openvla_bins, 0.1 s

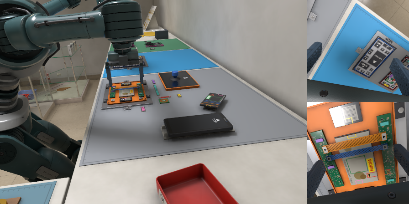R -107 -79 861, 5 91 42, 99 -10 9, 110. L -208 -348 1015, 6 90 42, -46 -35 81, 110. Base. Camera 1179, -6 -91 -42

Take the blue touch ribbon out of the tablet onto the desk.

128 131 130 128 128 128 255 128 128 128 128 128 128 255 128 128 128
